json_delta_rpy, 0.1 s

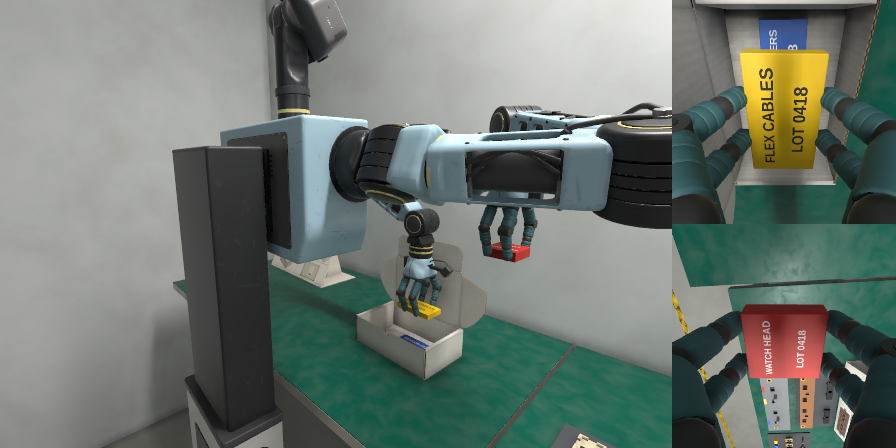R 329 -290 1171, 0 0 -100, 100 0 0, 52, tips 19 -34 131, 19 35 131, -19 34 131, -19 -34 131. L 384 -52 959, 0 0 -100, -100 1 0, 48, tips 19 32 131, 19 -32 131, -19 -32 131, -19 32 131. Base. Camera -303 -573 1337, 61 77 -19, 78 -62 -2

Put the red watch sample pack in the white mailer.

{"right": {"grip": 0.33}, "left": {"position": {"x": -0.1, "y": -0.1, "z": -15.0}, "rotation": {"roll": 0.0, "pitch": 0.0, "yaw": 0.2}, "grip": 0.30}}
